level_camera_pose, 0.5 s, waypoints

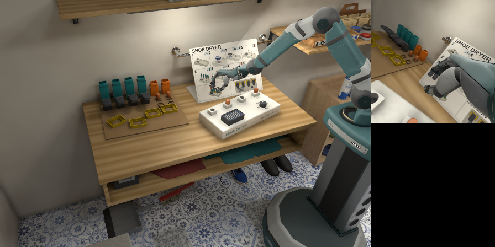R 171 813 1331, -37 93 0, -63 -25 73, 27, tips 15 27 124, 24 68 125, 6 69 125. Base. Camera 1751, 1 62 78, 100 -1 0
R543703583463593500437475573027t500500500i500500500m500500500 B500500500

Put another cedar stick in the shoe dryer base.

R538709587484598509418482555031t500497501i500501500m500501500
